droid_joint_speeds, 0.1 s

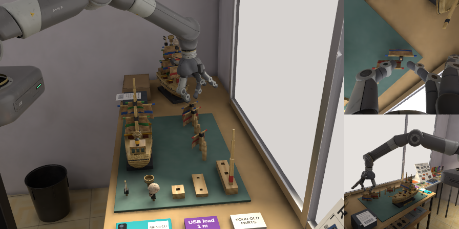R joints -48 70 -16 54 2 64 -31, 626 489 120, 5 5 -100, 69 72 7, 26, tips 0 -26 175, 30 119 162, 0 24 178, -30 123 159. Torso joints 845. Base. Camera 598 -830 668, -4 90 -43, 100 3 -3

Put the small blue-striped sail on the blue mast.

[0.00, 0.00, 0.00, 0.00, 0.00, 0.00, 0.00, 0.83, 0.000, 0.000, 0.000, 0.000, 0.009, -0.019, 0.000, 0.000, 0.000, 0.000, 0.000, 0.000, 0.000, 0.000, 0.000, 0.00]
